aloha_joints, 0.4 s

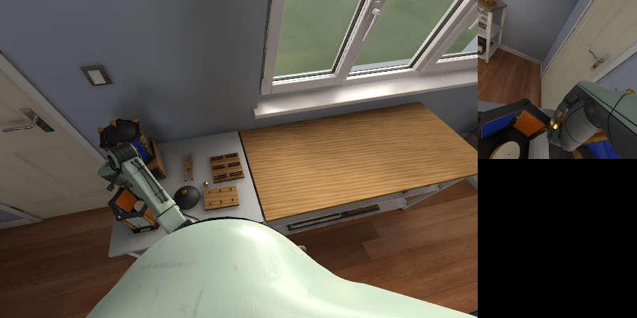R joints -33 25 88 18 -80 -28, 571 406 929, 0 0 -100, 46 89 0, 15, tips 20 32 148, 21 81 150, 8 53 84, -13 50 76. Torso joints 698. Base. Camera 101 -13 1667, 56 -10 -82, -18 -98 0
[-0.568, 0.436, 1.536, 0.309, -1.401, -0.484, 0.13, 0.020, 0.032, 0.148, 0.021, 0.081, 0.150, 0.008, 0.053, 0.084, -0.013, 0.050, 0.076, 0.698, 0.000, 0.000, 0.000]

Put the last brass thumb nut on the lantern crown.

[-0.568, 0.437, 1.536, 0.309, -1.401, -0.484, 0.15, 0.020, 0.029, 0.149, 0.020, 0.083, 0.150, 0.008, 0.052, 0.088, -0.013, 0.049, 0.079, 0.698, 0.000, 0.000, 0.000]
